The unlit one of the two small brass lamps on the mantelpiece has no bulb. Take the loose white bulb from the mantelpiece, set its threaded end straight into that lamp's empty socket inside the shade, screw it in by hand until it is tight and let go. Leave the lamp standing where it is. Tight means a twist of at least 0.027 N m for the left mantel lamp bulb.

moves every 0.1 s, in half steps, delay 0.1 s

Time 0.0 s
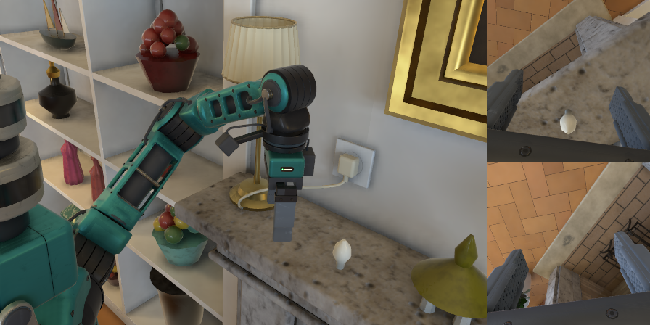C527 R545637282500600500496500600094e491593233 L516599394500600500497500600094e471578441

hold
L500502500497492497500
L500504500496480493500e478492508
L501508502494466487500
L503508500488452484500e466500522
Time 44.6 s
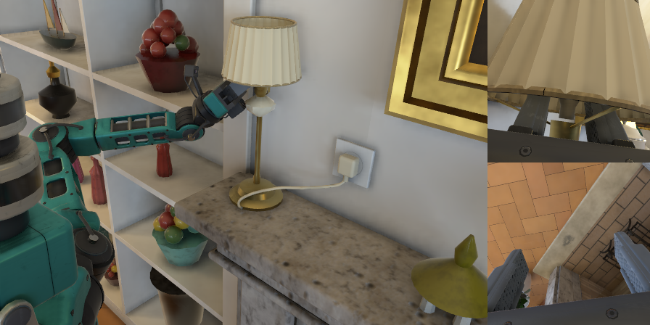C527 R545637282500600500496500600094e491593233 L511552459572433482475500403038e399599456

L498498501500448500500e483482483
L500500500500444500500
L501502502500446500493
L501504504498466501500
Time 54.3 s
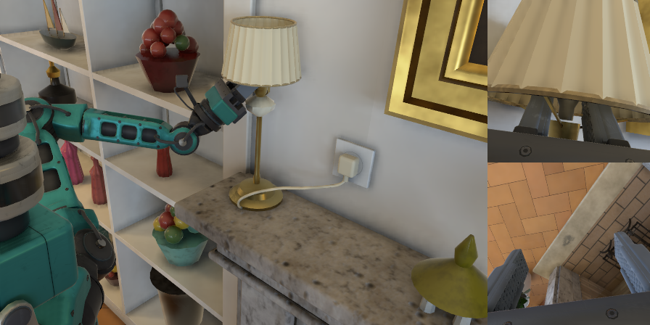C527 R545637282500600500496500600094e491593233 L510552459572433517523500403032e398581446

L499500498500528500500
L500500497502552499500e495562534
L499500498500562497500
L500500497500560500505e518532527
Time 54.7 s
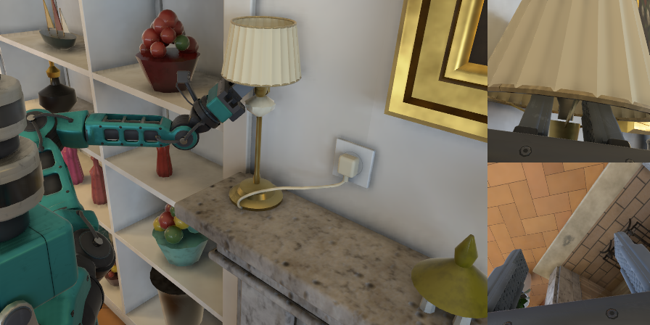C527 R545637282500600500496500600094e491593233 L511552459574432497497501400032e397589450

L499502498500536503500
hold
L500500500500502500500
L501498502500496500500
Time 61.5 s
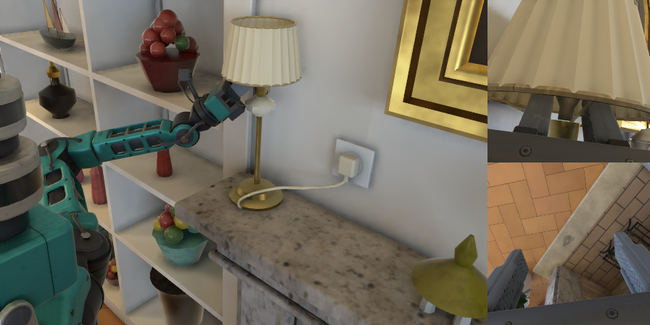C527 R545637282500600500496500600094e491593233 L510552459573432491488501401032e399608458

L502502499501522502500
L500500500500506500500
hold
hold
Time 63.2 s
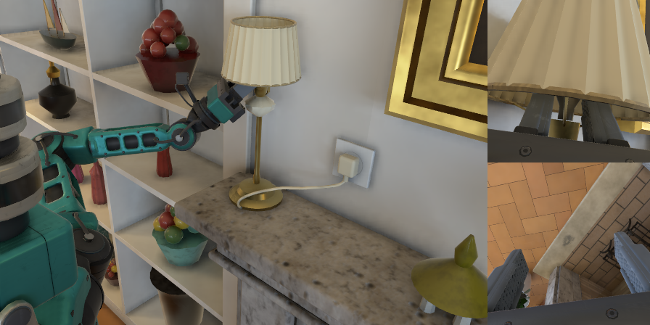C527 R545637282500600500496500600094e491593233 L510552459574433505507500400032e398604456

L500500500500540500500
L500500500500540500500
L499500498500532500506
L502500499500516500500
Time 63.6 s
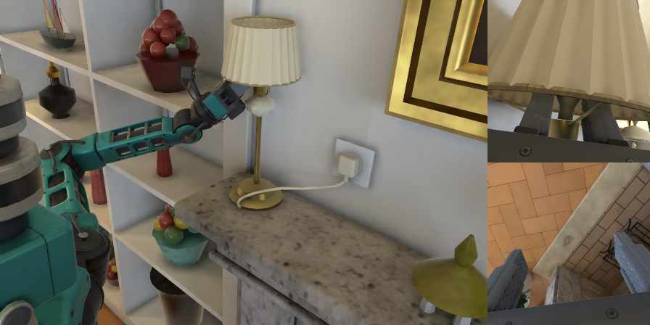C527 R545637282500600500496500600094e491593233 L510552459572433484478500402032e400611459

hold
L499500498
hold
hold
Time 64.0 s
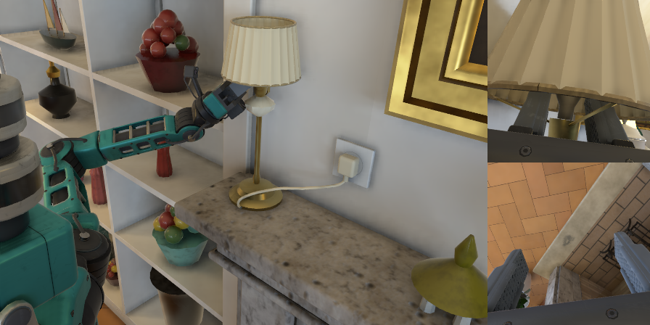C527 R545637282500600500496500600094e491593233 L510552458572433481474500403038e401610459

hold
L500498503500484500500
L500498503500466500500
L500500500500462500500e493510498
L503502500500470500492
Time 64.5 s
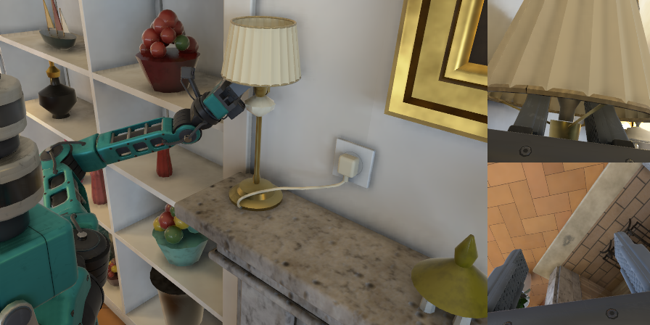C527 R545637282500600500496500600094e491593233 L510552459573433490487500401038e400613459

hold
L501502502501496502500
L498500501
L499500498502508499500
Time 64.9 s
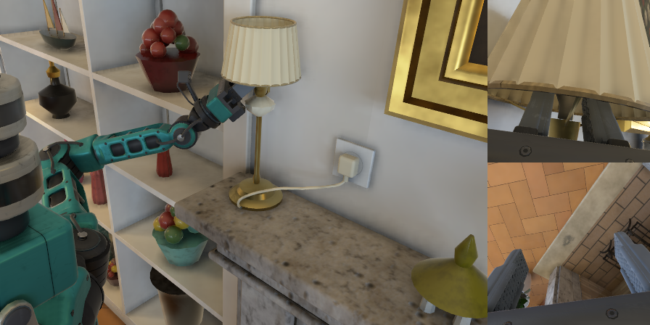C527 R545637282500600500496500600094e491593233 L511552459574433500500500400032e399611459

L499498498502522499497
L499498498500530500500
L499498498500532500500
L499500498500528500506e507490502
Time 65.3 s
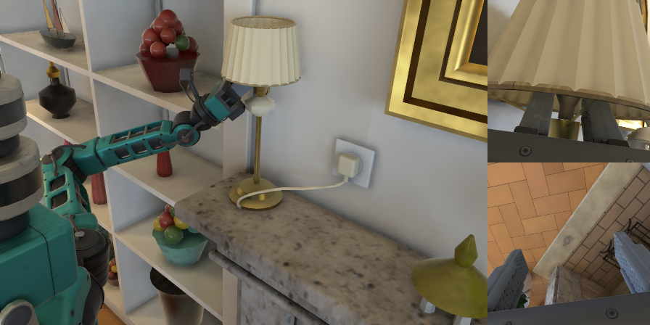C527 R545637282500600500496500600094e491593233 L511552459574433490487500401032e401614460

hold
hold
hold
hold
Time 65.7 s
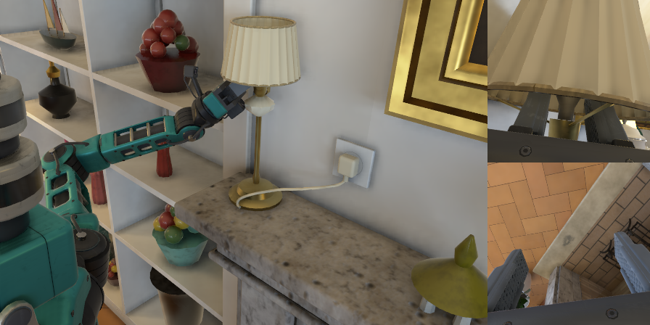C527 R545637282500600500496500600094e491593233 L510552459572433481474500403038e402613460

hold
L501500502500486500500
L501498502500472500500
L500498500500468500500e498522501
L500502500500470500492
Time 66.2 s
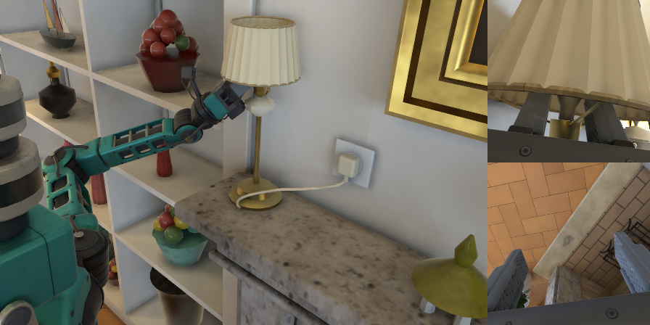C527 R545637282500600500496500600094e491593233 L510552459573433489485500401038e402616460

L501504502500480500500
hold
hold
L502500499500504500500
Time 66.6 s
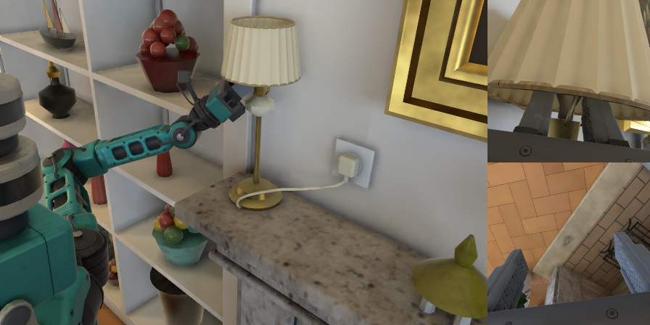C527 R545637282500600500496500600094e491593233 L511552459574433500499500400032e401616460

L500498497500516500497e505510503
L499498498500528500500e504502502
L498498501500534500500
L499498498500538500506
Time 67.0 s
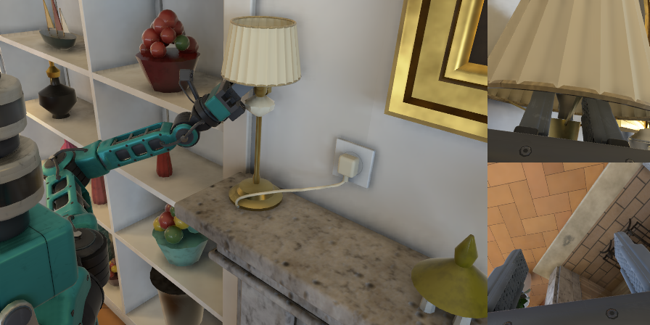C527 R545638282500600500496500600094e491593233 L511552459574433491488500401032e402617460

L500500497500530500500
L500500497500516500500
L500500500
hold
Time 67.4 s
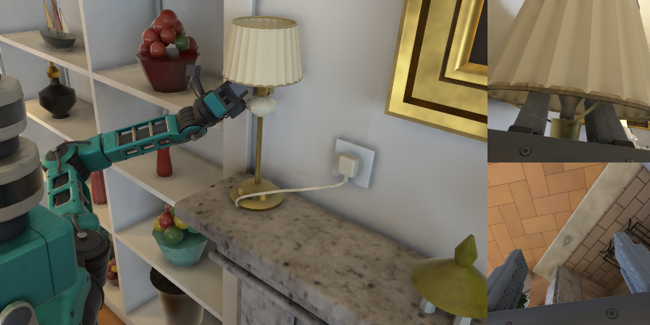C527 R545637282500600500496500600094e491593233 L511552458570433477468500405038e403612460

hold
L491508502500498500500
L483516504500496500500
L470526508500494500500
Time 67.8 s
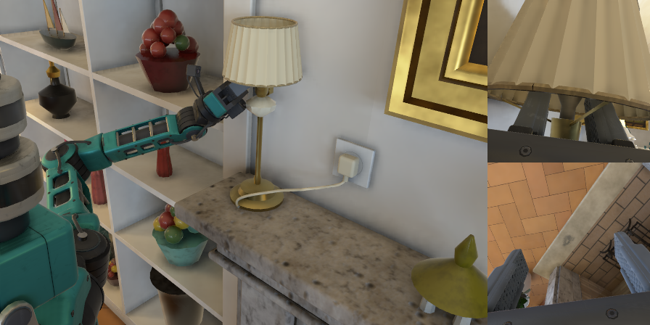C527 R545637282500600500496500600094e491593233 L510553459570433477468500405038e402612460

L461536510500492500500
L451546511500488500500
L444552509500488500522
L443554510501492502500
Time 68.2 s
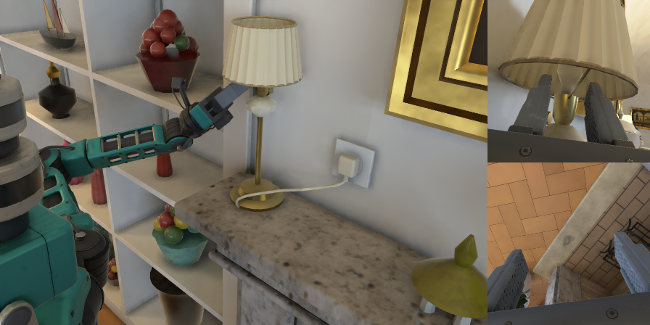C527 R545637282500600500496500600094e491593233 L502561461572433481475500403038e392613455

L442554513501496502532
L445552513
L448548510
L460538508
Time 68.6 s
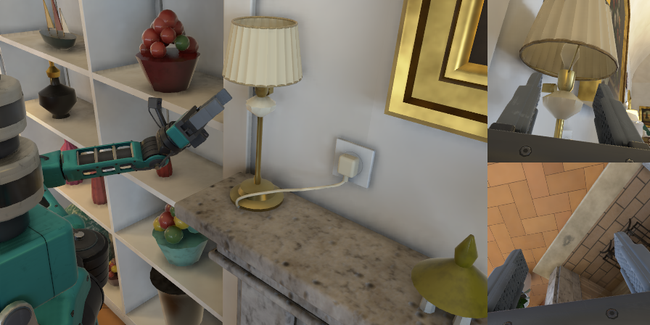C527 R545637282500600500496500600094e491593233 L489573463573433484479500402061e380614445

L471528506
L485516505
L494504502
hold
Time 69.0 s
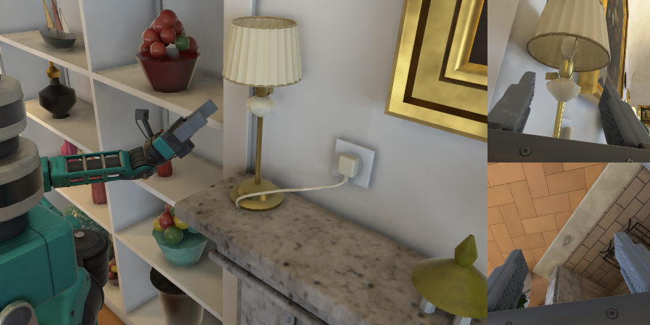C527 R545637282500600500496500600094e491593233 L482579465573433484479500402070e376613441

hold
hold
hold
hold
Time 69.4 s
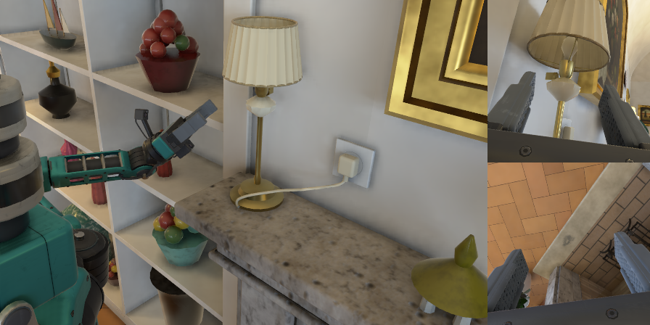C527 R545637282500600500496500600094e491593233 L482579465573433484479500402070e376613441

hold
hold
hold
hold
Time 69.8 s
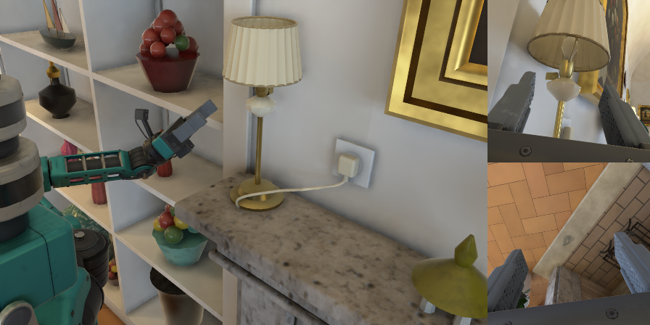C527 R545637282500600500496500600094e491593233 L482579465573433484479500402070e376613441

done
